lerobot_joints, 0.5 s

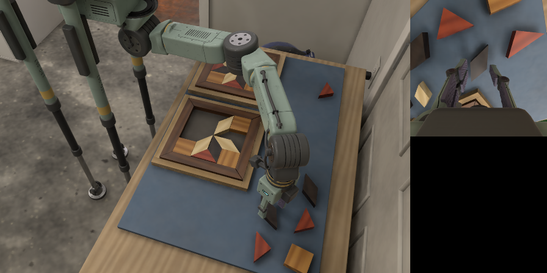R joints 7 101 90 59 -99 -95 -35, 748 -390 60, 0 0 -100, -52 -85 0, 47. Torso joints 610. Base. Camera 716 -825 878, -19 58 -79, 95 31 0
{"j1.pos": 6.7, "j2.pos": 101.0, "j3.pos": 90.4, "j4.pos": 59.5, "j5.pos": -99.5, "j6.pos": -95.2, "j7.pos": -34.9, "grip.pos": 39, "t1.pos": 609.9, "forward.pos": 0.0, "left.pos": 0.0, "turn_left.pos": 0.0}

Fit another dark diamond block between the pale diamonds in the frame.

{"j1.pos": 6.4, "j2.pos": 99.7, "j3.pos": 90.7, "j4.pos": 60.3, "j5.pos": -98.5, "j6.pos": -94.2, "j7.pos": -35.3, "grip.pos": 39, "t1.pos": 609.9, "forward.pos": -0.2, "left.pos": 0.0, "turn_left.pos": 0.0}
